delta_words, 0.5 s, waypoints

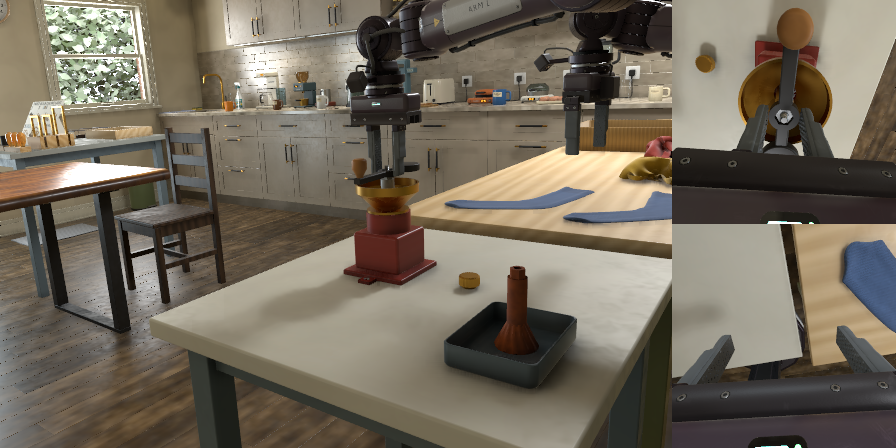R 434 130 1010, 0 100 0, 70 0 72, 110. L 79 145 959, 0 100 -1, -79 1 61, 33. Base. Camera 1127, -1 24 97, 100 6 0

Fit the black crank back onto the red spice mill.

R tipaway 0 L down 6 open 17 B500500500
